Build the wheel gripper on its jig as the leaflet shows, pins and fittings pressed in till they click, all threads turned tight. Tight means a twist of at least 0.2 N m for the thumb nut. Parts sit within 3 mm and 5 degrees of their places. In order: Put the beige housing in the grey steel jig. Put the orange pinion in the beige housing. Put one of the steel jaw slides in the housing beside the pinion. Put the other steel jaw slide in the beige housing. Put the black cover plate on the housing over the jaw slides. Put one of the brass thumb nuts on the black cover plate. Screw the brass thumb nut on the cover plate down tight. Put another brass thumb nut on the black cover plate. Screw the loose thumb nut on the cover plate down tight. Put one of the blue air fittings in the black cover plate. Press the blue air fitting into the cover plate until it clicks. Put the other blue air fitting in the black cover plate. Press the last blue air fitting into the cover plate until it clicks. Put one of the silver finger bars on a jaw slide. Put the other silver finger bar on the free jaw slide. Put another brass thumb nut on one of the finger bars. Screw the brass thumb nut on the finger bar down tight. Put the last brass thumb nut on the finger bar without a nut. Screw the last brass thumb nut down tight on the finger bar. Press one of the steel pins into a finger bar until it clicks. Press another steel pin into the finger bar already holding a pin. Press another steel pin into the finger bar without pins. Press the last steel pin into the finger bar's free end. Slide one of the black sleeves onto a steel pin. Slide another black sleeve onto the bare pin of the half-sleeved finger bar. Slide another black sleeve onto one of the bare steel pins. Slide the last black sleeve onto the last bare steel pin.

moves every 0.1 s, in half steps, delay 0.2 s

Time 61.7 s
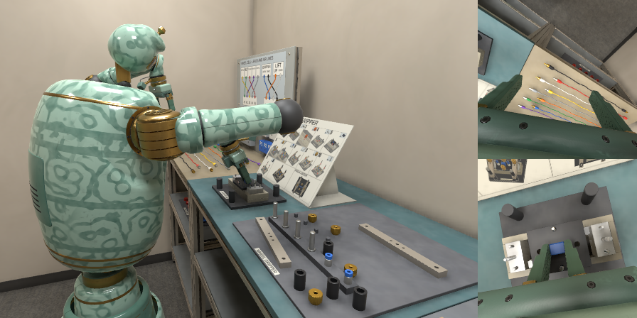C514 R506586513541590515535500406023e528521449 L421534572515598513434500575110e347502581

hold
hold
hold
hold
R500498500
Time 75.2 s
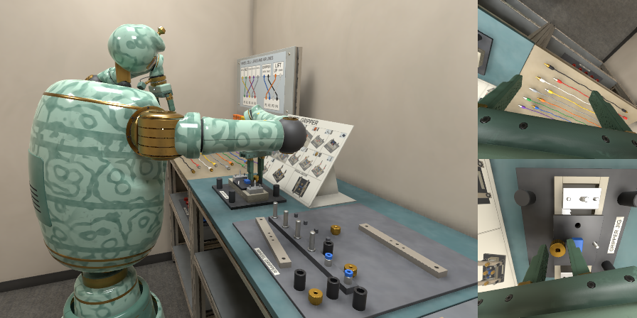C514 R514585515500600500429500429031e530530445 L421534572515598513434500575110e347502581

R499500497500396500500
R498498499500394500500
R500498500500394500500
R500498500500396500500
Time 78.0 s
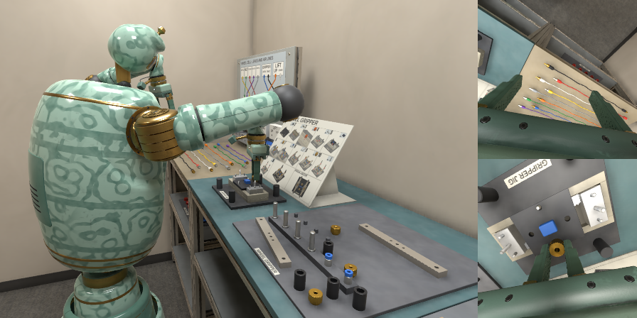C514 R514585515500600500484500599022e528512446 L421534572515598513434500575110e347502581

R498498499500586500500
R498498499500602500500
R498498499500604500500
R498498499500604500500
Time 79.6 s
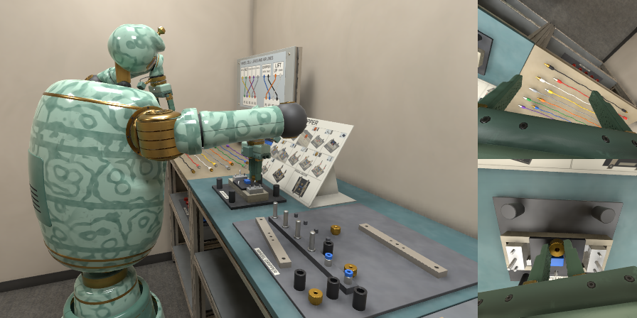C514 R513585515499600500541500409022e530523445 L421534572515598513434500575110e347502581

R504498501501604498500
R502498501500606500500
R502498501500606500500
R503498499501604498500
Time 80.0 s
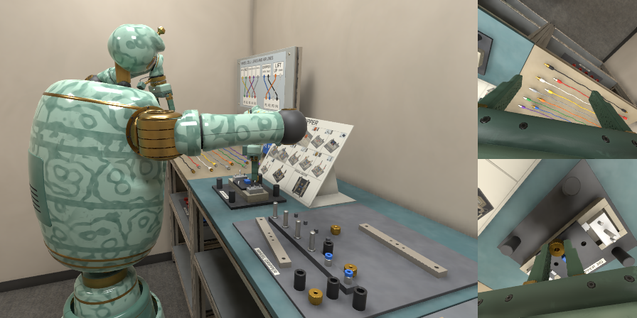C514 R513585515499600500465500406022e530528445 L421534572515598513434500575110e347502581

R503498499500604500500
R503498499500606500500
R503498499500596500500
R501498498500558500500
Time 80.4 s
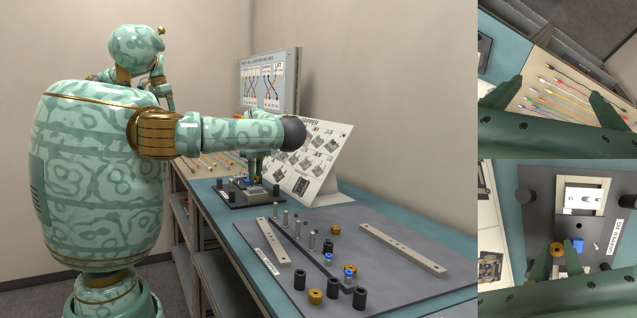C514 R514585515500600500409500458022e530532445 L421534572515598513434500575110e347502581

hold
hold
R501498498500500500510
R501498498500500500509
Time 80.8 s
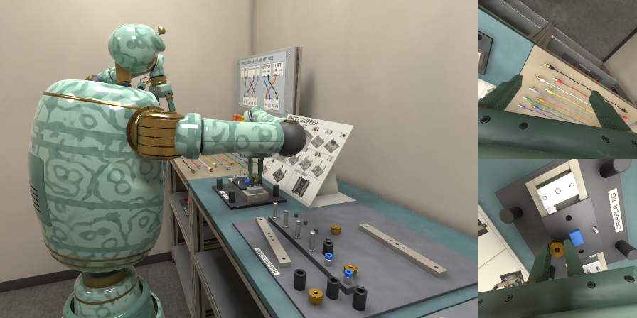C514 R514585515500600500401500483022e530534445 L421534572515598513434500575110e347502581

hold
R500500500500472500500
R500498500500430500500
R499498497500402500500
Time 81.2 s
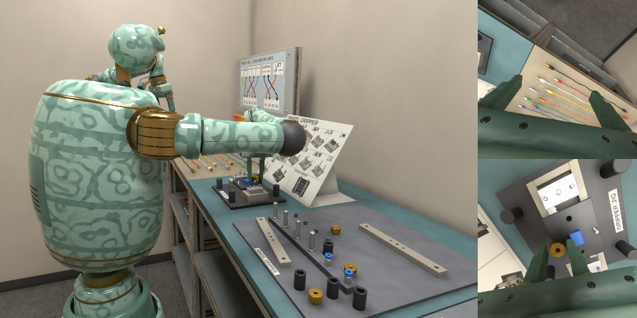C514 R514585515500600500403500476031e530533445 L421534572515598513434500575110e347502581

R499500497500394500500
R500500500500396500500
R500498500500396500500
R498498499500394500500
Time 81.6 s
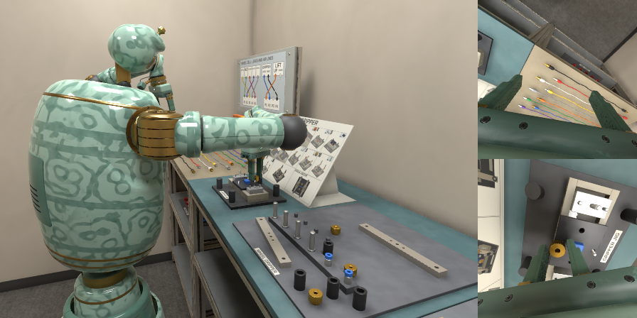C514 R514585515499600500446499416031e530529445 L421534572515598513434500575110e347502581

R498498499501394498500
R501498498500396500500
R501500498500396500500
R500500500500394500500
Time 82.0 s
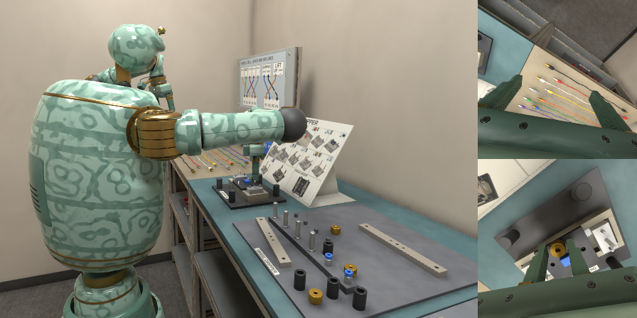C514 R514585515500600499521500402031e530524445 L421534572515598513434500575110e347502581

R498498499500394500500
R498498499500396500500
R501498498500396500500
R501498498500394500500
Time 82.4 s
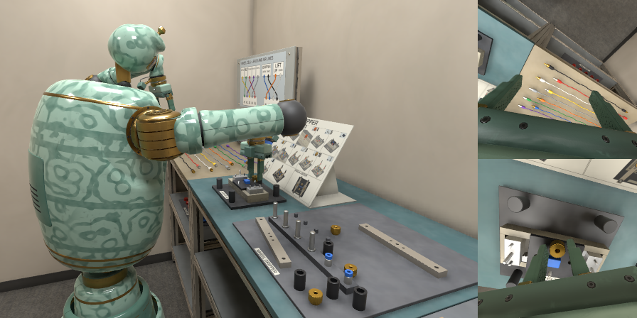C514 R514585515500600499589500454031e529520445 L421534572515598513434500575110e347502581

R499500497500394500500
R498500499500396500500
R501500498499396502500
R501500498499396502500
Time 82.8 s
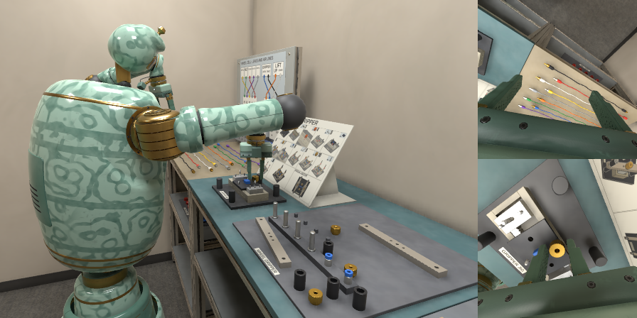C514 R514585515500600500598500521031e529517446 L421534572515598513434500575110e347502581

R501500498500394500500
R500498500500394500500
R501500498500396500500
R500500500500396500500
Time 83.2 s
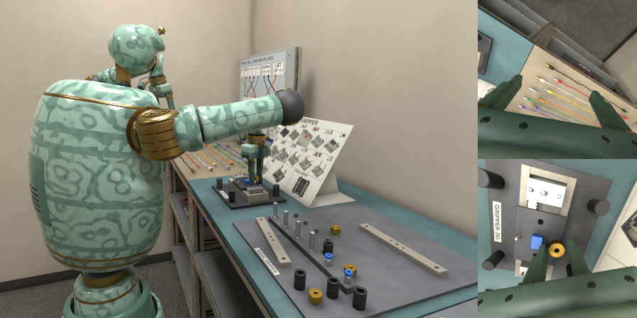C514 R514585515500600500546500589031e528514446 L421534572515598513434500575110e347502581

R499498497500394500500
R498498499500422500500
R500498500500464500500
hold
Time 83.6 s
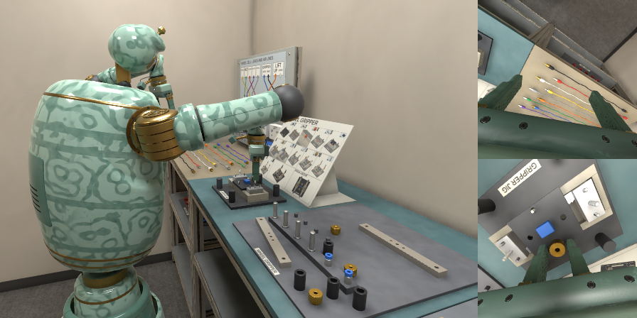C514 R514585515500600500484500599031e528512446 L421534572515598513434500575110e347502581

hold
R499500497500502500469
hold
hold
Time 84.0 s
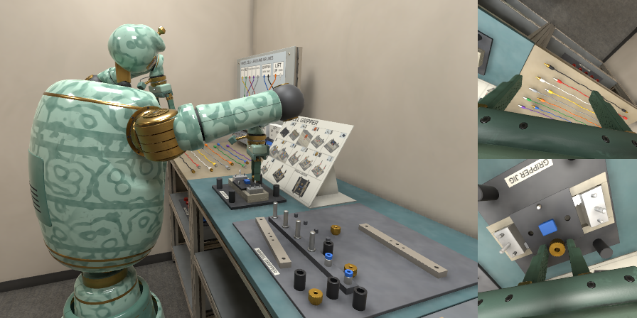C514 R514585515500600500483500598029e527512446 L421534572515598513434500575110e347502581

hold
hold
R498498499500526500500
R498500499500570500500
R498500499500596500500
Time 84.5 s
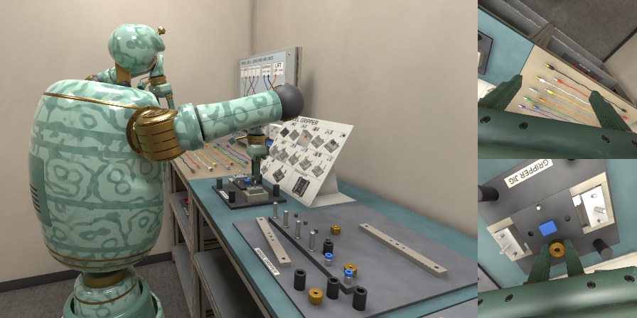C514 R514585515500600500490500600022e528512446 L421534572515598513434500575110e347502581

R500498500500604500500
R500498500500606500500
R500498500500606500500
R500498500500604500500
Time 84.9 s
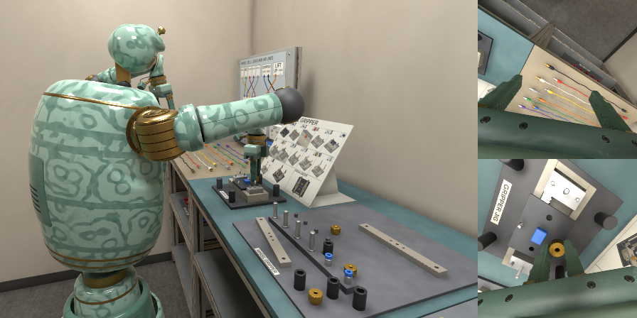C514 R514585515500600500561501580022e528514446 L421534572515598513434500575110e347502581

R500498500500604500500
R499498502501606498500
R499498502501606498500
R499498502500604500500
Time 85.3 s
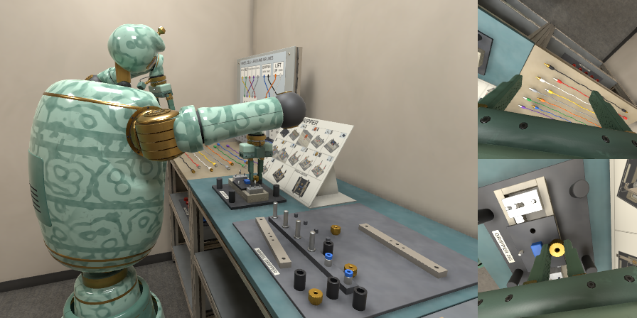C514 R514585515500600500599500513022e529517445 L421534572515598513434500575110e347502581

R501498503500604500500
R501498503501606498500
R501498503501606498500
R501498503501606498500e503524499
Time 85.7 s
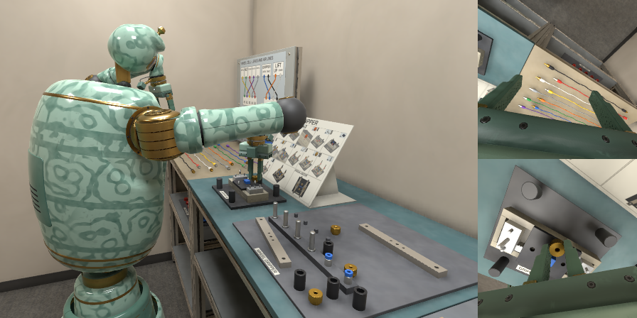C514 R514585515499600499580500440022e529520445 L421534572515598513434500575110e347502581

R502498501501606498500
R502498501501604498500
R502498501501604498500
R502498501501606498500
